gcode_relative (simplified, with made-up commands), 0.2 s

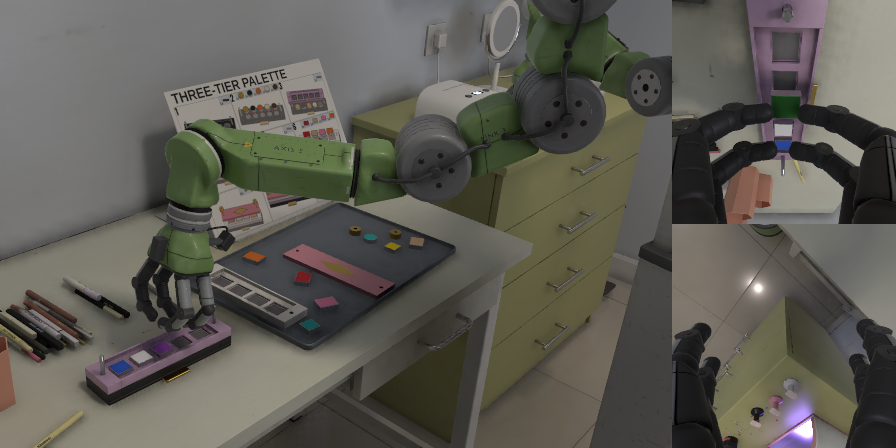R 436 -259 183, 0 0 -100, 60 80 0, 126, tips 18 -74 147, 18 74 147, -18 74 147, -18 -74 147. L 354 597 65, -4 26 -97, -99 -15 0, 18, tips 18 18 131, 18 -16 131, -18 -13 129, -18 13 129. Base. Camera -502 1012 695, 69 -57 -44, -61 -79 6

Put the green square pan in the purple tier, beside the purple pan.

T2 G91 G1 X0.4 Y-0.8 Z-3.5 A0.0 B0.0 C0.0 S3.3
